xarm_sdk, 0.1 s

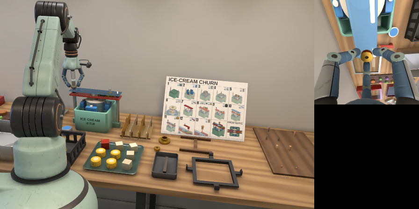R 576 50 212, -1 0 -100, -71 71 0, 33, tips 0 -24 146, 21 12 147, -21 12 147. Base. Camera -745 -293 679, 92 -6 -39, -4 -100 5
arm.set_servo_cartesian([576.0, 50.5, 212.3, 179.8, -0.2, -135.1])
arm.set_gripper_position(198)
arm.move_thumb(0.0, -24.5, 146.5)
arm.move_index(21.3, 11.9, 146.5)
arm.move_middle(-21.5, 12.2, 146.6)
base.move(0.0, 0.0, 0.0)

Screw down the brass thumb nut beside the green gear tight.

arm.set_servo_cartesian([576.0, 50.3, 212.3, 179.8, -0.2, -106.0])
arm.set_gripper_position(142)
arm.move_thumb(0.0, -19.6, 146.5)
arm.move_index(17.4, 9.9, 146.5)
arm.move_middle(-17.5, 10.2, 146.6)
base.move(0.1, 0.0, 0.0)
